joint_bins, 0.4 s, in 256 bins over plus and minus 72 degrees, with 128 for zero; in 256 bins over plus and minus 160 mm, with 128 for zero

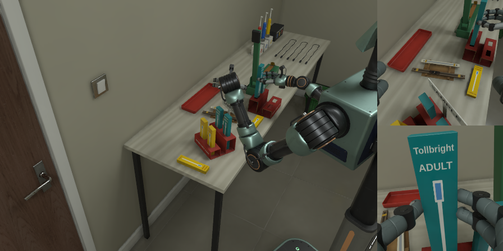R joints 14 17 91 48 -30 61, 711 -280 221, 95 26 -19, 26 -96 -2, 35, tips 0 -26 146, 12 25 147, -12 26 146. L joints 31 -2 115 36 -97 60, 601 85 356, 58 -61 -54, -75 -65 -7, 122, tips 0 70 145, 12 -69 147, -12 -69 147. Torso joints 801. Base. Camera -312 1031 1130, 63 -48 -61, -61 -79 0

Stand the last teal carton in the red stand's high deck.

128 128 127 131 128 126 40 128 128 128 128 128 128 128 128 128 128 128 128 128 128 128 247 128 128 128 128 128 128 128 128 128 128 128 128 128
